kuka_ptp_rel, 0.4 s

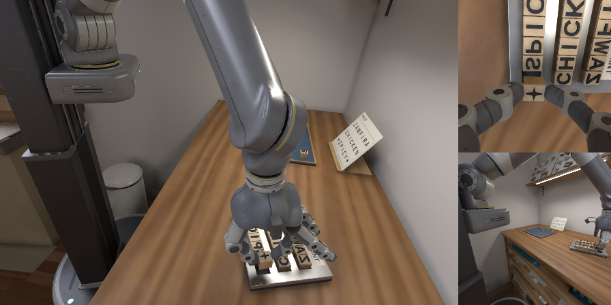R joints 53 52 -7 85 6 46 -79, 428 -530 74, 12 -1 -99, 99 -5 12, 22, tips 0 -25 176, 30 110 167, 0 21 178, -30 114 166. Torso joints 868. Base. Camera 282 -809 484, 19 83 -53, 98 -20 5

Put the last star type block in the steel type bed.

PTP_REL {A1 0.20, A2 0.85, A3 0.35, A4 -0.39, A5 0.01, A6 -0.47, A7 -0.48}
GRIP(7.4)
